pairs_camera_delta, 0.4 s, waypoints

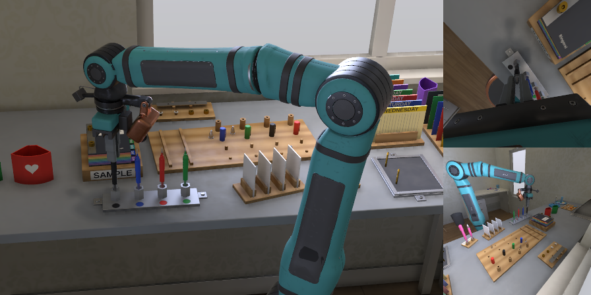R -250 15 1706, -3 85 52, 25 -50 83, 10. Camera 1047, 3 -85 -52

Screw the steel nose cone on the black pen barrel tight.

position x=+0 y=-1 z=+0 grip=+15
